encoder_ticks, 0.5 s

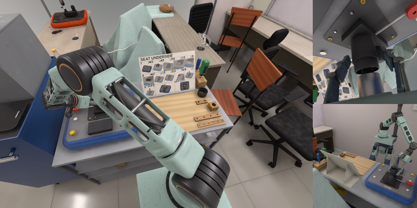R joints -40 57 14 78 -66 57 120, 579 356 154, 56 -31 -77, 49 87 0, 83. Torso joints 390. Base. Camera -6 118 770, 61 -14 -78, -23 -97 0
1591,2694,2202,2939,1302,2697,3417,83,390,0,0,2048

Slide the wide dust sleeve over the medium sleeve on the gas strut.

1590,2661,2210,2950,1318,2714,3400,83,390,0,0,2048
